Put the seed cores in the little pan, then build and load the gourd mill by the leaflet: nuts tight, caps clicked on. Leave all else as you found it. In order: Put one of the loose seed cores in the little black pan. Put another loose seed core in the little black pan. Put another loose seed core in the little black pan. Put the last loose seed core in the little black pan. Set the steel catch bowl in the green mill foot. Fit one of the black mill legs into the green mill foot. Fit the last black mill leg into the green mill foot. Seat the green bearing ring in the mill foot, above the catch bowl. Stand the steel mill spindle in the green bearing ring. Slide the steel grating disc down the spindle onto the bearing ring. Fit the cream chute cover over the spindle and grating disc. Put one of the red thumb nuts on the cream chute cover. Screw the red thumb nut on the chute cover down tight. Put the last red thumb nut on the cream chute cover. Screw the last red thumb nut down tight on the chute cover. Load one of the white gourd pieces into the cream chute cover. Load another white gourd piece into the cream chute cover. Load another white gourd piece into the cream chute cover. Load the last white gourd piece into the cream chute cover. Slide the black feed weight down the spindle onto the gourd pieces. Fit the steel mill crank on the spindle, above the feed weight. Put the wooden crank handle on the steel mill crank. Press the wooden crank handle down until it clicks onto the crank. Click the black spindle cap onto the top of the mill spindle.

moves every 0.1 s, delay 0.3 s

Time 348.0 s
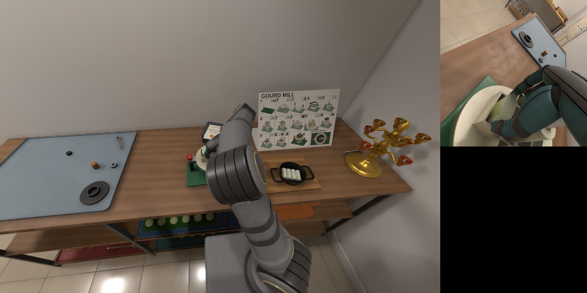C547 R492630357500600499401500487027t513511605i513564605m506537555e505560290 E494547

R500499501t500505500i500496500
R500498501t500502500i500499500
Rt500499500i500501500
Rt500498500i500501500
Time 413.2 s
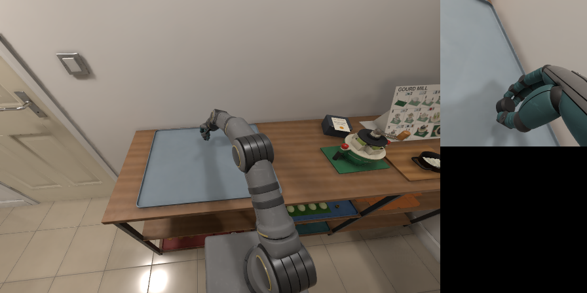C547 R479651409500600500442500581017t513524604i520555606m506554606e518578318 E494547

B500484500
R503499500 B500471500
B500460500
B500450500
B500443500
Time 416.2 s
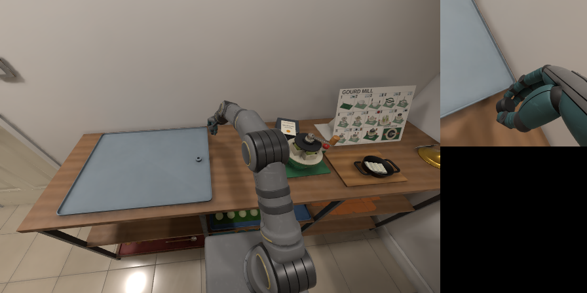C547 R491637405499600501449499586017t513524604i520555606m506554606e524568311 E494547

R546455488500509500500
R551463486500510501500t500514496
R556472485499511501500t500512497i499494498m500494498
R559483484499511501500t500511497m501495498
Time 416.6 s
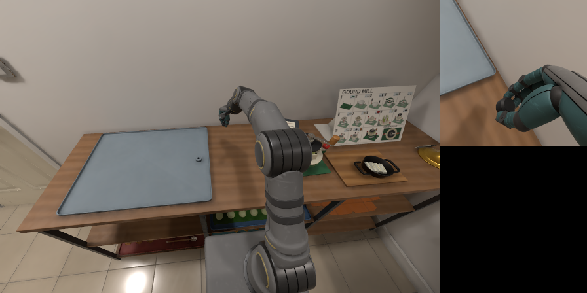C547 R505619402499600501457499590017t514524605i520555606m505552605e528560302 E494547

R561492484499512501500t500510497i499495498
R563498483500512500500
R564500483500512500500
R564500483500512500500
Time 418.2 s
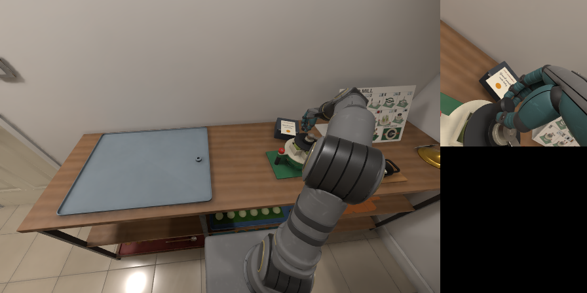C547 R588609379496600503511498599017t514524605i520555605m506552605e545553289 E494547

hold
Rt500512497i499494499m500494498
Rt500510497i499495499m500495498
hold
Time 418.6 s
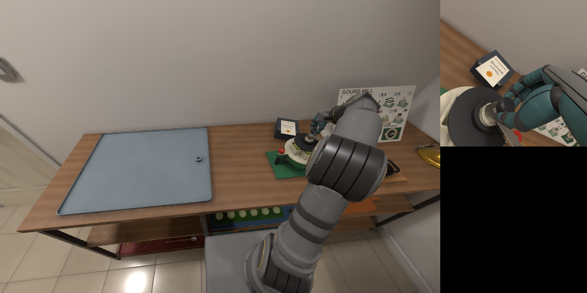C547 R595611377496600503516498599017t513524605i520554605m505553605e547554290 E494547

hold
hold
R500501501
hold
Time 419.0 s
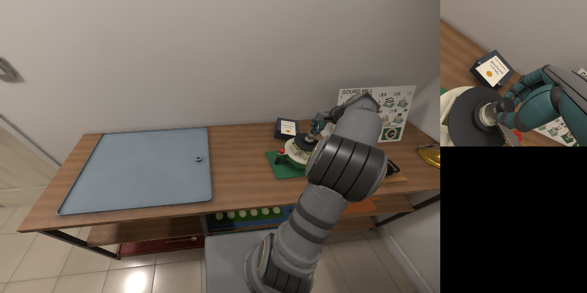C547 R595611377496600503516498599017t513524605i520555606m505553605e546554290 E494547

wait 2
R499500499501500501500
R498502498501500502500
R498503498501500503500
R499505499
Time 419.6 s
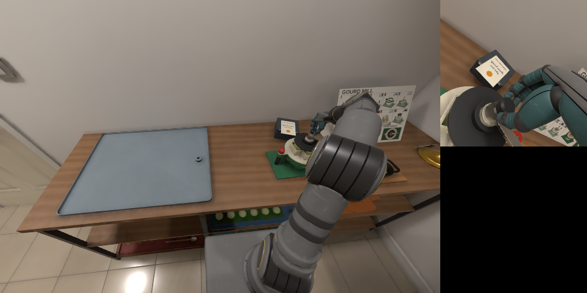C547 R595611377496600503516498599017t513524604i520555606m505553605e547554290 E494547

R500507500
R500508500
hold
R500503500
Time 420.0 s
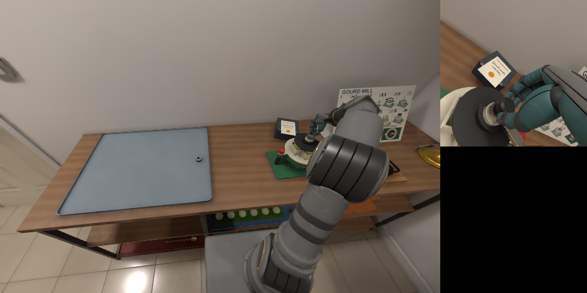C547 R595613377493600504516497599017t513524604i520555606m505553605e547554290 E494547

Rt501512497m500494498
Rt501513496i499494498
Rt501515496i499493498m500493498
hold
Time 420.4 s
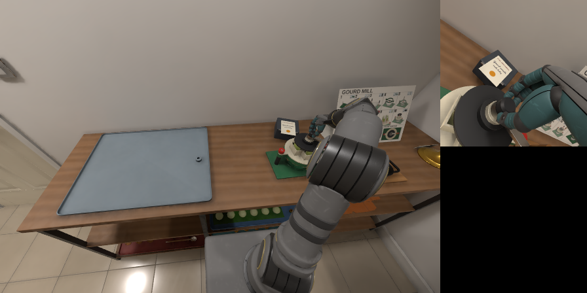C547 R595614377493600504516497599017t513524604i520554605m505552605e547554290 E494547

R500498500
R500495500
R500495501
hold
hold
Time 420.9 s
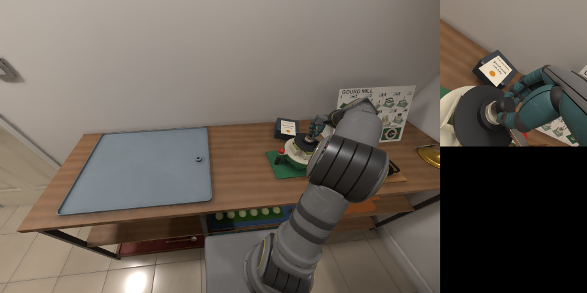C547 R595614376493600504516497599017t513524605i520554605m506552605e547554290 E494547

hold
R501499501498500502500
R502500502496500503500
R502502502496500503500
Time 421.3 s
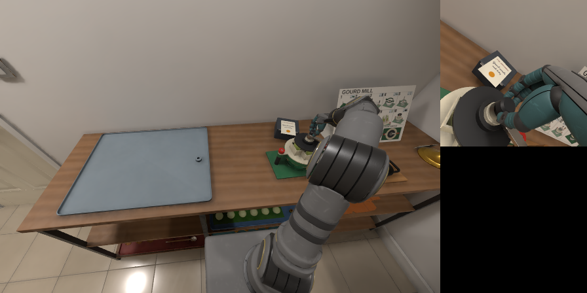C547 R595613376493600504516497599017t513524605i520554605m506552605e547554290 E494547

R501504501
R500506500
R500506500
hold
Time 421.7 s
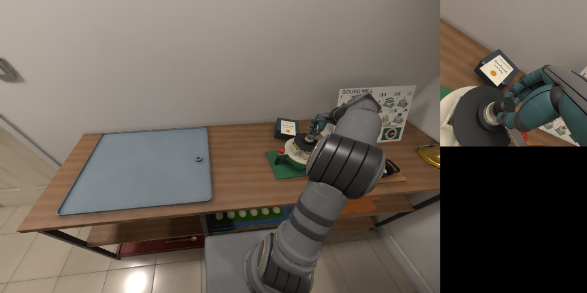C547 R595613377490599500516501599017t513524605i520554605m506552605e548555292 E494547

hold
hold
R500499501
R500495501
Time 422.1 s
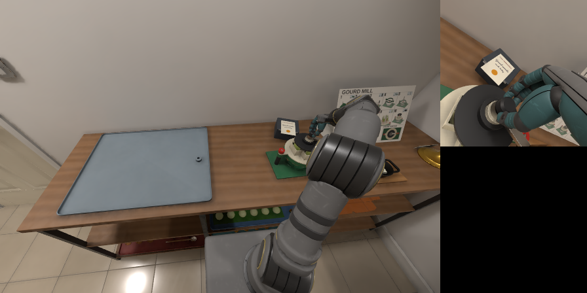C547 R595614377490599500516501599016t513524605i520554605m506552605e548555292 E494547

hold
R500496500
hold
hold
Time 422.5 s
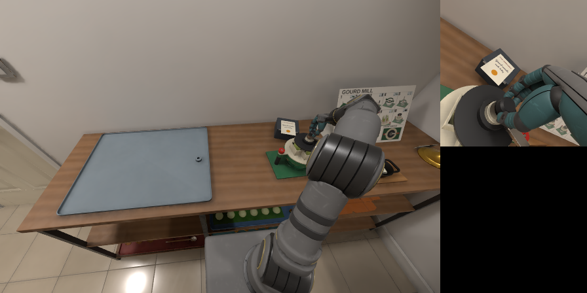C547 R595613377490599500516502599017t513524605i520554605m506552605e548555292 E494547

hold
R501500501499500502500
R501500502498500504500
R501502502
R501504501
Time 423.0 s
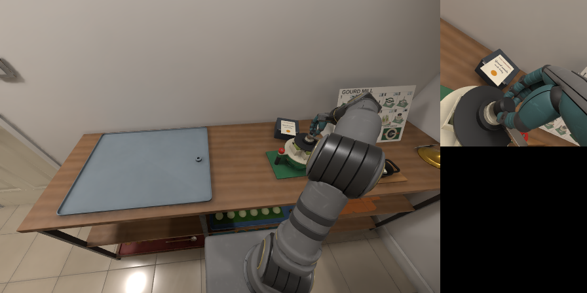C547 R595613377490599500516502599017t513524605i520554605m506552605e548555292 E494547

R500506500
R500507500
hold
hold
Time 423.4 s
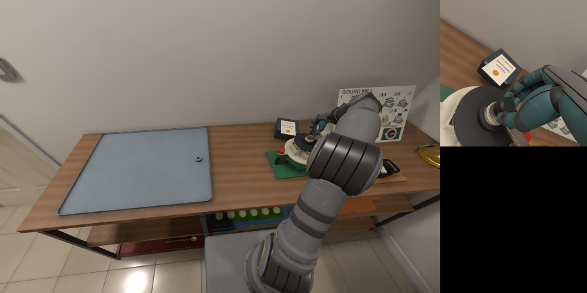C547 R595614377486599498516504599017t513524605i520554605m506552605e549556293 E494547

hold
hold
hold
R500503500500500501500t503520493i499490497m499490495
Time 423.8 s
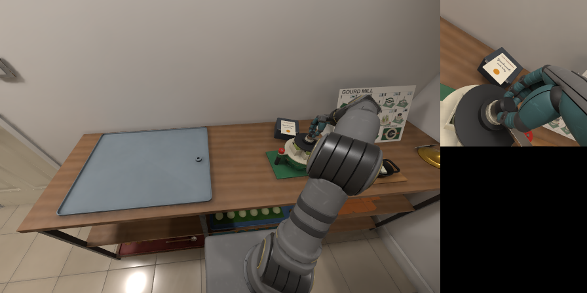C547 R595615377486599498516504599017t513524605i520555605m506552605e549556294 E494547

R500506500t503523492i499489496m499489494
R500508500501500502500
R500510499i498489496
Rm500491496
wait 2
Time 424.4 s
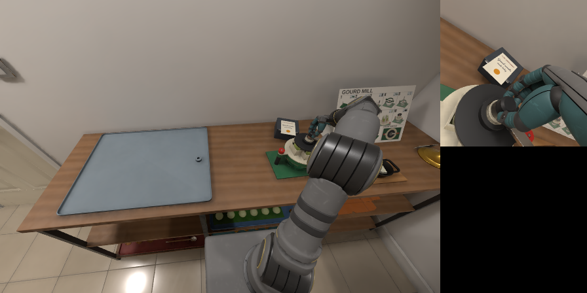C547 R595616377485599499516503599015t513525604i520554605m505551604e550557294 E494547

R499505499
R499502499499500501500
R499499499
R499497500499500502500
R499497500
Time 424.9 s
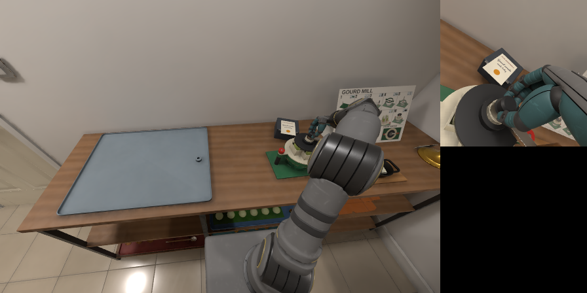C547 R595616377485599500516502599015t513525604i520554605m505551603e550557294 E494547

hold
hold
R500499500500500501500
R500500500500500502500
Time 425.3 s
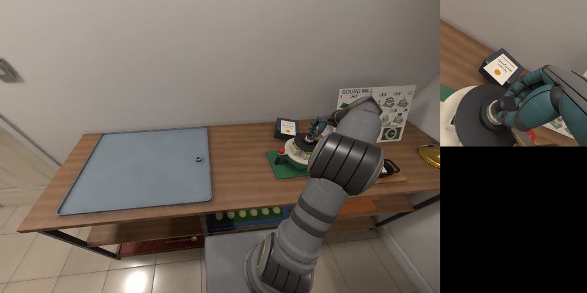C547 R595616377483599499516504599015t513525605i520555605m505551604e550557294 E494547

hold
hold
hold
Rt501512497i499494499m500495499
R500499500t499500500i500499500m500499500
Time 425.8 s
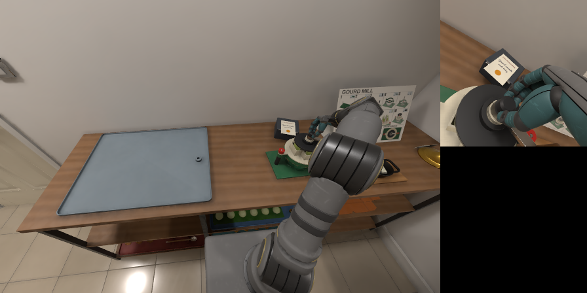C547 R595616377482598499516504599015t513525605i520555605m505551604e550557294 E494547

Rt500499500i500501500m500501500
Rt500499500i500501500m500501500
Rt500499500i500502500m500502500
Rt500498500i500503500m500503500
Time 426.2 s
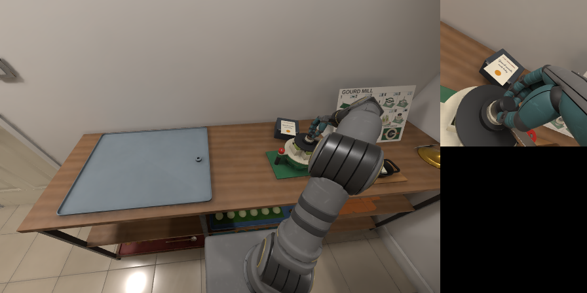C547 R595616377481598499516504599018t513524605i520556605m505552605e551557294 E494547

Rt500492500i500509500m500510500
Rm500511500
Ri500504500m500511500
R500499500t500498500i500499500m500503501
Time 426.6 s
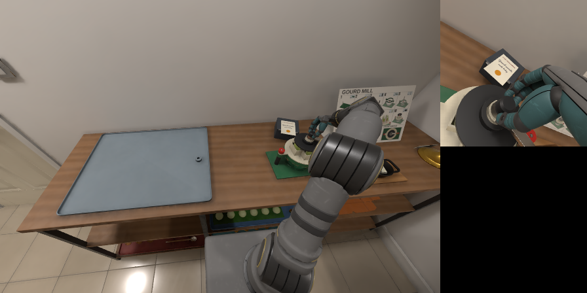C547 R595616377481598499516504599022t513522605i520559605m505555605e551557294 E494547

R500493499m500499501
R502481498
R500469491t500496500i500504500m500503500
R493462478t500490500i500510500m500510500
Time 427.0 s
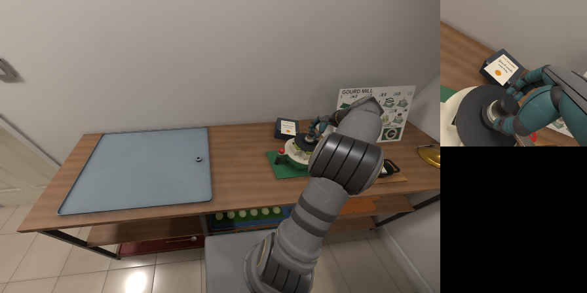C547 R595616377481598499516504599037t513515605i520564606m505565605e551557294 E494547

R485460464t500485500i500515500m500515500
R479460456t500486500i500514500m500513500
R478463455
R481468459
